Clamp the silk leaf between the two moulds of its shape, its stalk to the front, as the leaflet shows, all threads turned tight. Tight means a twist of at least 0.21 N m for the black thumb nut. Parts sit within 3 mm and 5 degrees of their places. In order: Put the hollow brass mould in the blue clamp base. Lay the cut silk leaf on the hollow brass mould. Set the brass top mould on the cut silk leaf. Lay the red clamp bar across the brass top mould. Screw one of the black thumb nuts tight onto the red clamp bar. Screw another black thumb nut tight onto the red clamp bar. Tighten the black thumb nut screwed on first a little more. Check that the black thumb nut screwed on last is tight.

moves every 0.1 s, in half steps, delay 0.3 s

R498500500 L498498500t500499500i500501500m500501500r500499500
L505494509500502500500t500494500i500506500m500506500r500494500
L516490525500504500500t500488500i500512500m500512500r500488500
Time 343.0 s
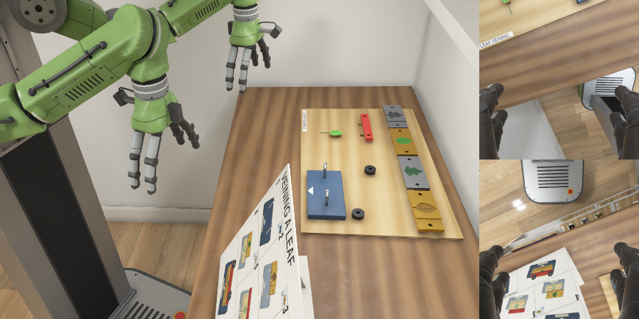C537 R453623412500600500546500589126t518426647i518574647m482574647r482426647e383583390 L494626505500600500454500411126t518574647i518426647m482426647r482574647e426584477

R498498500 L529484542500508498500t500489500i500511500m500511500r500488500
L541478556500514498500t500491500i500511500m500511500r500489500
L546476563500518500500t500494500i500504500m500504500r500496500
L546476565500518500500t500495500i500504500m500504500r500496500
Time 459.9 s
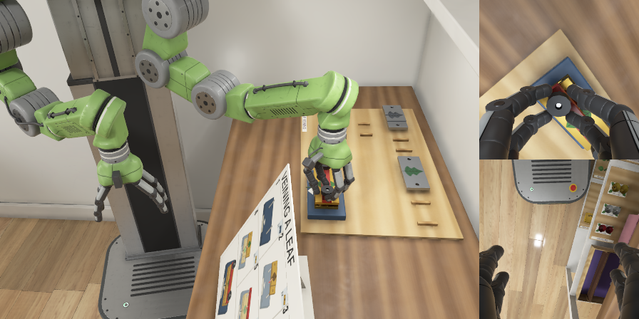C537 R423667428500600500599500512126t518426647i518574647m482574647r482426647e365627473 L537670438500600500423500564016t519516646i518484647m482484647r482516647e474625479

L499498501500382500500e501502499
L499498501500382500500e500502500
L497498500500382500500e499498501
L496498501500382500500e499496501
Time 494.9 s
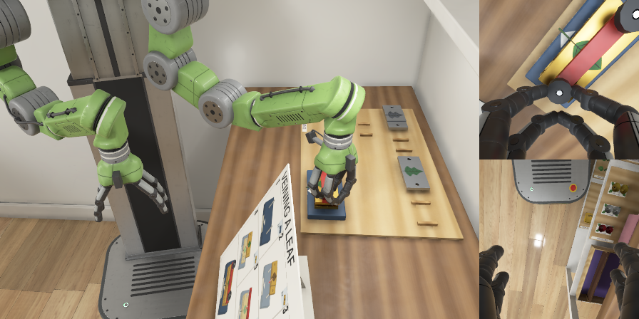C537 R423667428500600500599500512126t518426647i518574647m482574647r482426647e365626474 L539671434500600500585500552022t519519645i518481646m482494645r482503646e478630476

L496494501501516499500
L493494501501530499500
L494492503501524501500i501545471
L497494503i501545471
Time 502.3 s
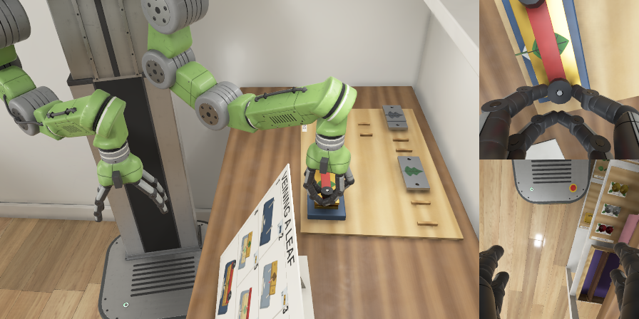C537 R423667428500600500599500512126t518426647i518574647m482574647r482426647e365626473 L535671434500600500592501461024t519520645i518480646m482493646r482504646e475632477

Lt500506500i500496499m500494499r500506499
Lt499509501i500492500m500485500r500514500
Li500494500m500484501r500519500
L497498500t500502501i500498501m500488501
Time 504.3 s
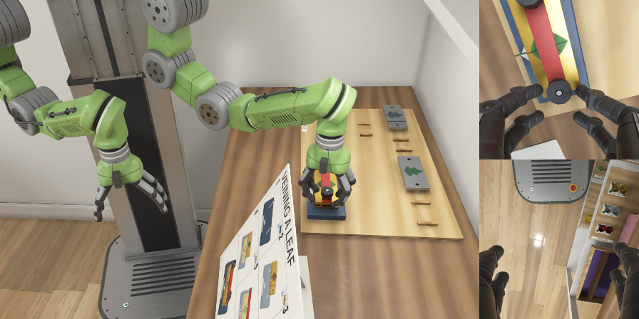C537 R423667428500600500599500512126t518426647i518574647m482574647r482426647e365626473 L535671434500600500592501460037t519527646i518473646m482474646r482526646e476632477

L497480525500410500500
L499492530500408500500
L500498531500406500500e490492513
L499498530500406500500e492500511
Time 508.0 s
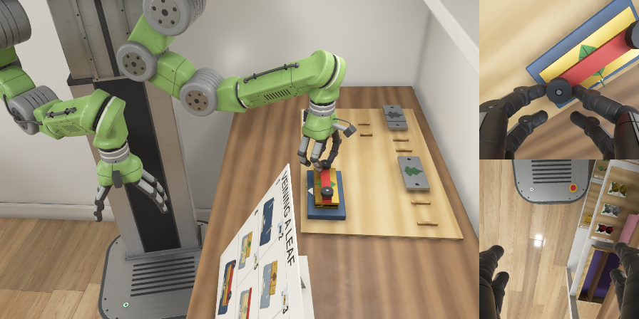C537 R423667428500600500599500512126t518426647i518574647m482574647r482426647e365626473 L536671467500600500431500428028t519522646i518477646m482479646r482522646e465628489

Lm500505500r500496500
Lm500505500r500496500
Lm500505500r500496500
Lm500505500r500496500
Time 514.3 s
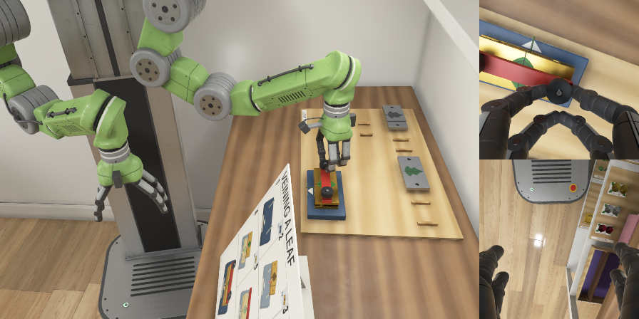C537 R423667428500600500599500512126t518426647i518574647m482574647r482426647e365625474 L544671465500600500482500598022t518518645i518480646m482496646r482505646e473630486

hold
hold
L497496497500520500500
L497496494500536500500
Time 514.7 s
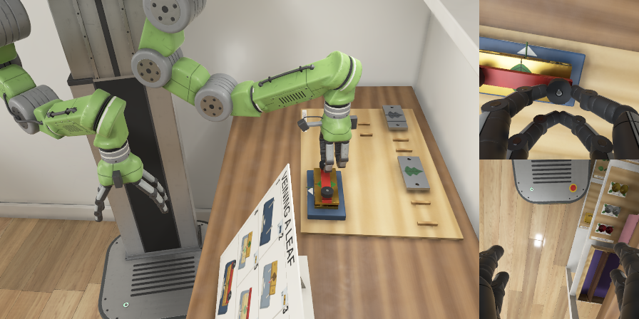C537 R423667428500600500599500512126t518426647i518574647m482574647r482426647e365625474 L544671464500600500498500600022t518518645i518481646m482496646r482505646e473631486

L496496496500526500500
hold
L497496500500502500500
hold
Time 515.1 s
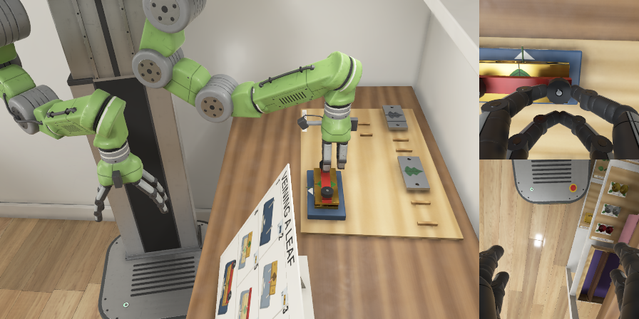C537 R423667428500600500599500512126t518426647i518574647m482574647r482426647e365625474 L544671464500600500514500599022t518519645i518481646m482496646r482505646e474632486

L494496500500504500500
L494496497500518500500
L496498496500532500500
L494498497500526500500
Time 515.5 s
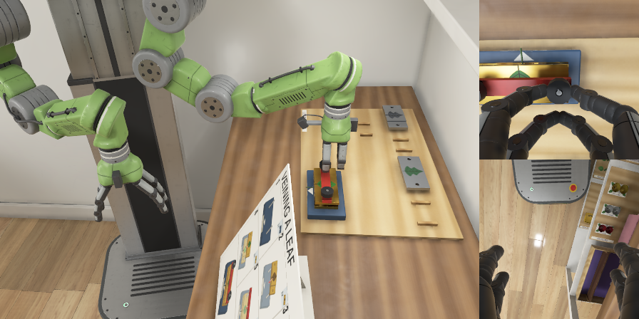C537 R423667428500600500599500512126t518426647i518574647m482574647r482426647e365625474 L544671464500600500516500599022t518519645i518481646m482496646r482505646e474632486

L496496499
hold
hold
L496496499500516500500
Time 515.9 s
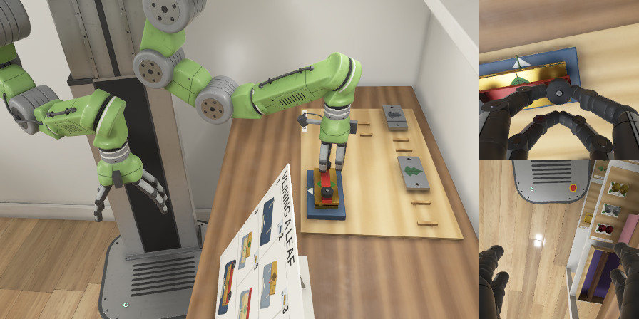C537 R423667428500600500599500512126t518426647i518574647m482574647r482426647e365625474 L544671463500600500532500595022t518519645i518481646m482496646r482505646e474633485

Re500502500 L494496497500530500500e497490500
L494496497500524500500
hold
L496498501500504500500
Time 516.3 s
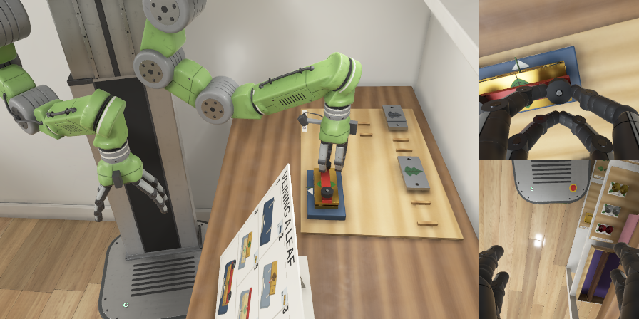C537 R423667428500600500599500512126t518426647i518574647m482574647r482426647e365625474 L544671462500600500539500592022t519519645i518480646m482496646r482505646e474633485

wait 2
Lt499476489i501536481m500535476r500466477
Lt500491497i500513496m500513494r500487494
Lt500501500i500500501m500499500r500500501
L496498501i500499500r500501500
Lt499501499i500498499m500499499r500501499
Lt499501499i500498499m500499499r500502499
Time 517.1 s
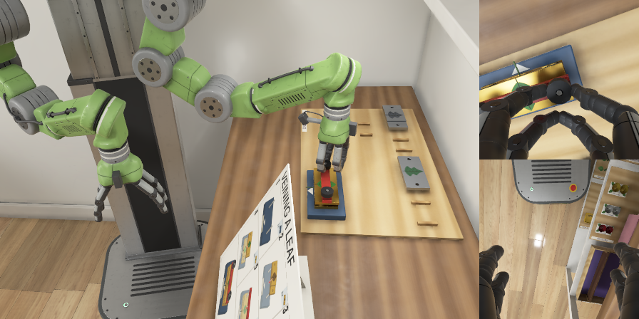C537 R423667428500600500599500512126t518426647i518574647m482574647r482426647e365626474 L544671462500600500545500589023t520519646i518480646m482496646r482506646e474632485

Lt499505500i500495500m500494500r500507500
Lt499510500i500492500m500485500r500516500
Lt499508501i500494500m500482500r500517500
Lt500503501i500498500m500486500r500512500
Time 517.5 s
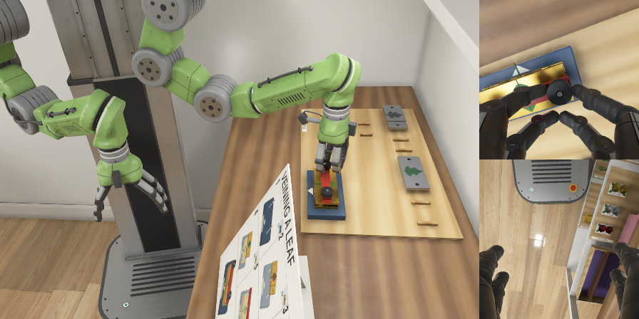C537 R423667428500600500599500512126t518426647i518574647m482574647r482426647e365626474 L543671462500600500546500589028t520522645i518477646m482493646r482508646e474632485

Lt500498500i500502500
Lt500496500
hold
hold
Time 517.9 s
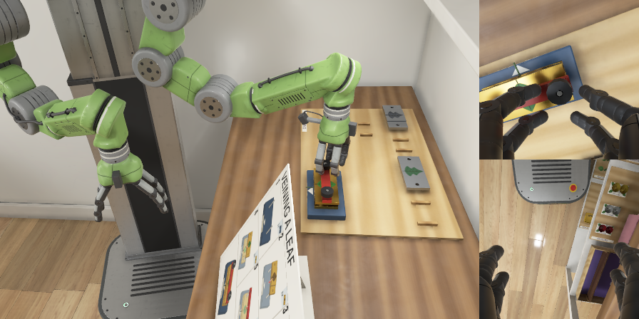C537 R423667428500600500599500512126t518426647i518574647m482574647r482426647e365626473 L544671462500600500546500589043t519531646i518471646m482477646r482524646e474631485

hold
L497474500
L497454492
L494460463
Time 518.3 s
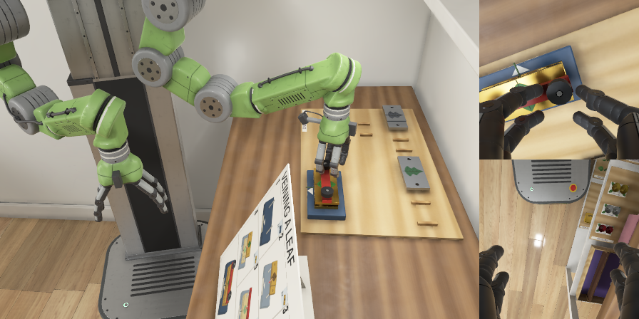C537 R423667428500600500599500512126t518426647i518574647m482574647r482426647e365626474 L544671462500600500546500589037t519527646i518473646m482474646r482526646e474631485

L491476432
L491490415
L491498412
L491514424
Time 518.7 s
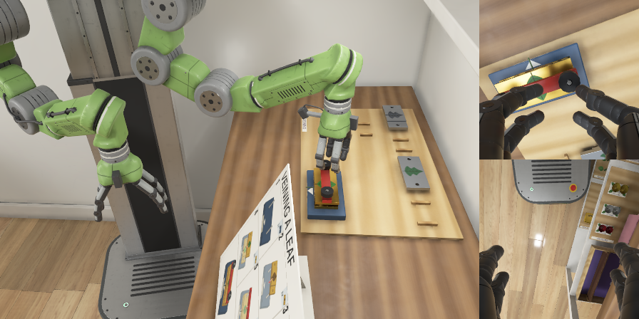C537 R423667428500600500599500512126t518426647i518574647m482574647r482426647e365626474 L543665457500600500546500589037t519527646i518473646m482474646r482526646e475627484

L494526441
L495532468
L496528490
L497516503
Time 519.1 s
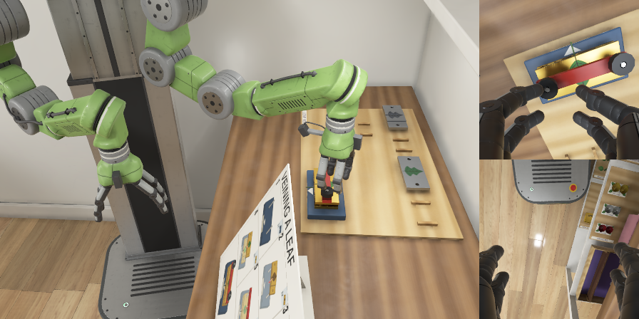C537 R423667428500600500599500512126t518426647i518574647m482574647r482426647e365626474 L541666439500600501546499589037t519527646i518473646m482474646r482526646e478625478

hold
hold
L499500501
hold
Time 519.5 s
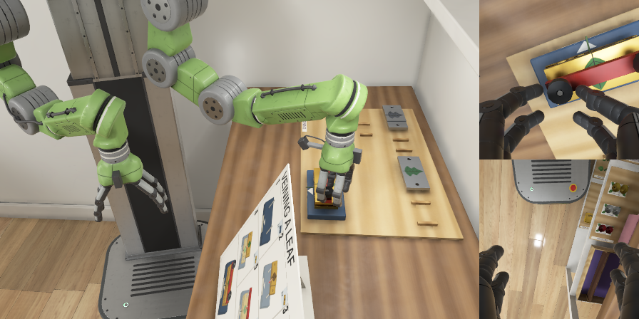C537 R423667428500600500599500512126t518426647i518574647m482574647r482426647e365626474 L541671436500600500546500589037t519527646i518473646m482474646r482526646e478628477

L497498500500504500500t500498500i500502500m500502500r500498500
L496498499500526500500t500496500i500504500m500505500r500496500
L494498497500544500500
L494498497500534500500t500496500i500504500m500505500r500496500
